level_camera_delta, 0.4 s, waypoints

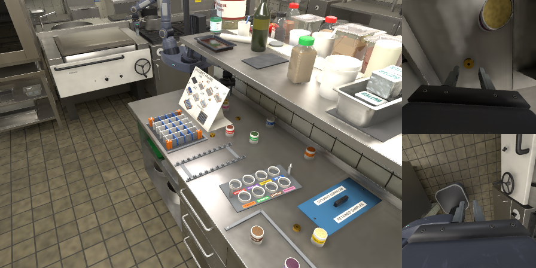R -609 756 2662, -1 100 0, -39 0 92, 18. L 184 946 1797, 0 100 0, -98 0 -17, 46. Base. Camera 1009, 0 59 81, 100 0 0

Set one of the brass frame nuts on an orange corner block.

R500500500500500500500 L500546501 B500500500
